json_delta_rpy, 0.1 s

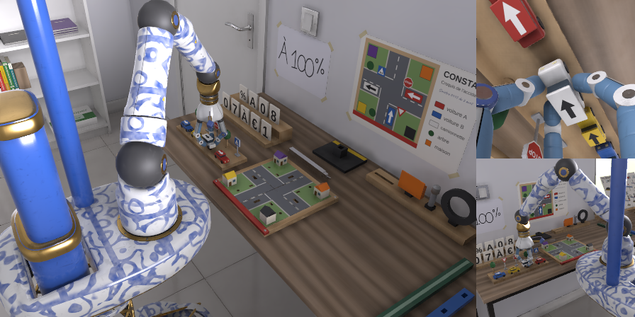R 405 307 46, 0 0 -100, -53 85 0, 25, tips 0 -20 145, 21 14 147, -14 4 144. Base. Camera -178 -778 827, 44 69 -57, 84 -54 0

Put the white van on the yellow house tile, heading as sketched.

{"arm": {"position": {"x": -0.1, "y": -1.0, "z": 9.0}, "rotation": {"roll": 0.0, "pitch": 0.0, "yaw": -2.0}, "grip": 0.07}}
